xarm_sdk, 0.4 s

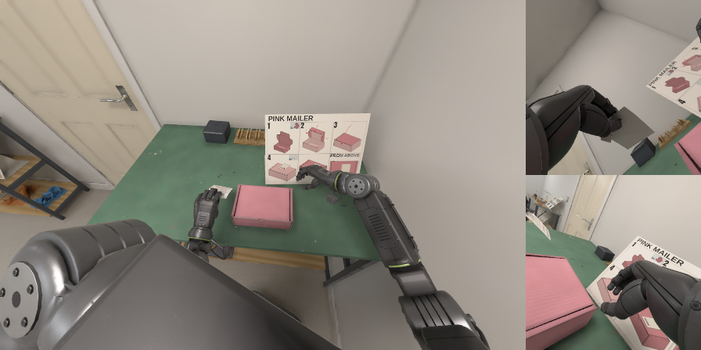R 522 88 145, -4 45 -89, 50 79 37, 22, tips 13 22 105, 18 56 105, 3 56 105, -11 57 102, -23 59 92. L 326 304 174, 84 37 -40, -40 -7 -91, 0, tips 13 -36 103, 18 -44 105, 4 -46 104, -10 -42 101, -23 -43 91. Base. Head 28 50. Camera 123 31 647, 56 30 -77, 47 -88 -1
right.set_servo_cartesian([522.4, 88.1, 144.8, 157.5, -14.9, 153.8])
right.set_gripper_position(230)
right.move_thumb(12.7, 22.1, 104.8)
right.move_index(17.8, 56.5, 105.2)
right.move_middle(3.5, 56.5, 105.1)
right.move_ring(-10.6, 57.3, 102.1)
right.move_little(-22.9, 58.8, 92.1)
left.set_servo_cartesian([325.8, 304.0, 174.1, -113.5, 5.1, -68.3])
left.set_gripper_position(0)
left.move_thumb(12.5, -35.8, 103.4)
left.move_index(17.7, -44.3, 104.7)
left.move_middle(3.9, -45.7, 103.5)
left.move_ring(-10.0, -42.5, 101.4)
left.move_little(-22.7, -42.9, 91.3)
base.move(0.0, 0.0, 0.0)
head.move(28.1, 50.3)

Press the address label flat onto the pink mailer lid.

right.set_servo_cartesian([519.4, 93.2, 145.9, 157.7, -14.6, 153.7])
right.set_gripper_position(231)
right.move_thumb(12.7, 22.0, 104.8)
right.move_index(17.8, 56.7, 105.6)
right.move_ring(-10.6, 57.2, 102.1)
right.move_little(-22.9, 59.2, 92.1)
left.set_servo_cartesian([322.9, 309.2, 173.5, -113.4, 4.9, -68.3])
left.move_thumb(12.6, -43.5, 100.7)
left.move_index(17.4, -38.2, 102.3)
left.move_middle(4.0, -42.9, 102.1)
left.move_ring(-9.9, -42.1, 101.2)
left.move_little(-22.7, -42.8, 91.3)
base.move(1.3, -1.7, 0.2)
